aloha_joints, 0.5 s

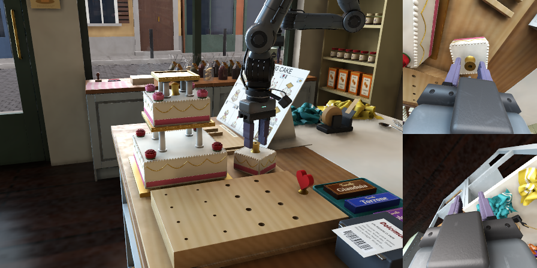R joints -30 6 -1 127 34 -99 54, 250 -298 987, -1 1 -100, -100 -9 1, 40. L joints 9 79 -74 83 -24 -4 49, 180 584 855, 0 0 -100, -63 -77 0, 42. Torso joints 648. Base. Camera 40 1490 1182, 30 -90 -32, -95 -32 0
[0.152, 1.385, -1.291, 1.446, -0.427, -0.070, 0.863, 0.44, -0.519, 0.102, -0.020, 2.213, 0.600, -1.721, 0.949, 0.42, 0.648, 0.000, 0.000, 0.000]

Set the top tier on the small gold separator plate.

[0.149, 1.341, -1.293, 1.391, -0.419, -0.063, 0.847, 0.02, -0.519, 0.101, -0.020, 2.213, 0.600, -1.721, 0.949, 0.42, 0.648, 0.000, 0.000, 0.000]
